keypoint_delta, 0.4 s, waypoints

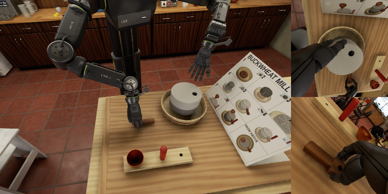R -48 597 391, 0 100 0, 19 0 -98, 28, tips 13 19 104, 19 59 105, 6 59 105, -8 34 52, -17 33 47. L 235 405 539, -58 28 -77, -16 -96 -22, 40, tips 58 -74 73, 29 -122 79, 5 -131 83, -19 -123 80, -41 -103 70. Base. Camera 633, -2 73 69, 100 2 0

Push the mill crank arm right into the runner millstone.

R521459545509499486494499514t504535485i498480494m499481492r500500498l500500497 L500500500501504501499496499t500500500i500499498m500499498r500500499l500500499 B500500500
